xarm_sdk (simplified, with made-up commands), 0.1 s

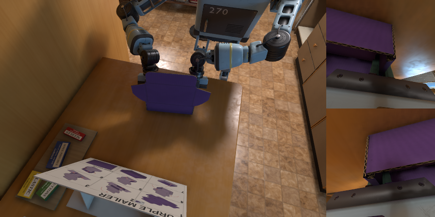R 546 -309 781, 46 7 -89, -14 99 0, 9. L 515 -86 794, 46 6 -88, -13 99 0, 9. Base. Camera 1112 -96 1544, -55 -13 -82, -25 97 1
right.set_servo_cartesian([546.3, -308.9, 780.7, 179.7, 27.6, -172.2])
right.set_gripper_position(72)
left.set_servo_cartesian([514.8, -85.9, 793.9, 179.7, 27.9, -172.8])
left.set_gripper_position(70)
base.move(0.0, 0.0, 0.0)

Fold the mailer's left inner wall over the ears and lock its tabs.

right.set_servo_cartesian([546.9, -309.6, 769.8, 179.9, 28.1, -171.8])
right.set_gripper_position(59)
left.set_servo_cartesian([515.6, -87.0, 788.8, 180.0, 27.9, -173.0])
left.set_gripper_position(55)
